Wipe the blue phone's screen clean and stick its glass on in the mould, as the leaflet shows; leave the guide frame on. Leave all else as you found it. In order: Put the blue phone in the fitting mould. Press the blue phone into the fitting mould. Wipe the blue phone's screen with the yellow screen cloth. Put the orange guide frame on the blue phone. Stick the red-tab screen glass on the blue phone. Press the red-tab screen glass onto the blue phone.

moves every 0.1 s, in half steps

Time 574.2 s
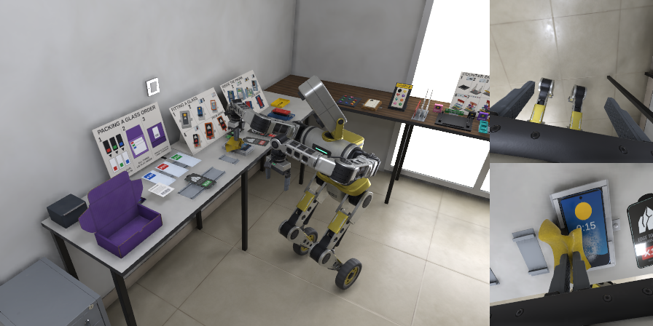C532 R489734693499600500554500584006e518676627 L536727571500600500437500578110e594683530

R568502513
R541502508
R517502503
hold
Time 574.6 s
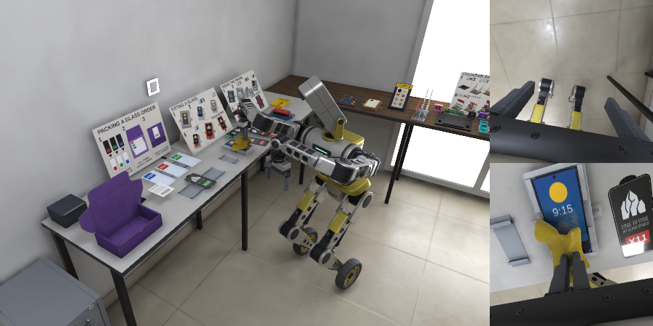C532 R499734695499600500554500584006e520674626 L536727571500600500437500578110e594683530

hold
hold
R500514500
R500530500
R499540501
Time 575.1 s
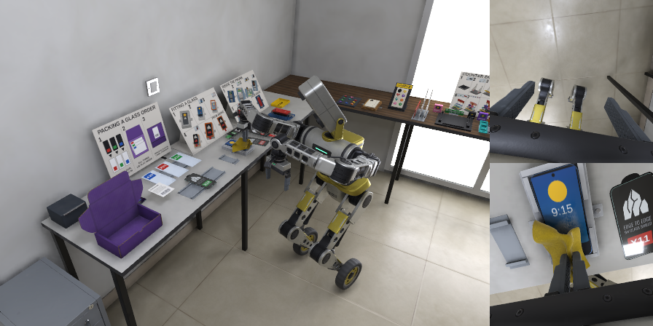C532 R499738695500600500553500584006e519676625 L536727571500600500437500578110e594683530

R499540501
R501534501
R499526501499500499500
R481514512
